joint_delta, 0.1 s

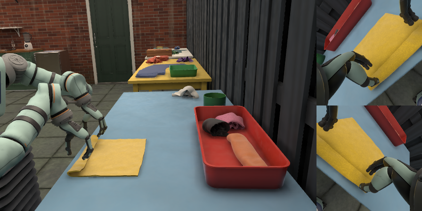R joints 60 38 -45 123 97 -139 128, 448 -87 57, -22 1 -97, 97 -3 -22, 36, tips 12 15 104, 18 64 105, 4 64 105. L joints 62 38 -46 122 95 -136 124, 451 82 58, -22 1 -97, -97 2 23, 36, tips 12 -15 104, 18 -64 105, 4 -64 105. Torso joints 180. Base. Camera 740 -810 425, -4 96 -29, 100 3 -4

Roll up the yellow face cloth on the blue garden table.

R470504472569410490532501t500500500m500500500 L468504476569407493529501t500500500i500500500m500500500
